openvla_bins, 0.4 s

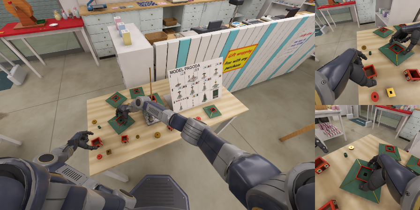R -239 93 748, -35 81 47, -71 -56 43, 48, tips 15 3 125, 15 88 125, 6 44 74, -10 40 66, -22 39 60. L -356 196 633, 43 33 84, 52 67 -53, 53, tips 15 0 124, 15 -93 126, 6 -44 74, -10 -40 66, -22 -39 60. Base. Camera 680, 0 -62 -79

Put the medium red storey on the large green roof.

128 129 129 128 128 128 127 128 125 128 128 134 128 128 128 129 128 128 128 128 128 129 128 128 128 128 128 128 143 128 128 128 128 128 128 128 128 128 128 128 128 128 128 128 128 128 128
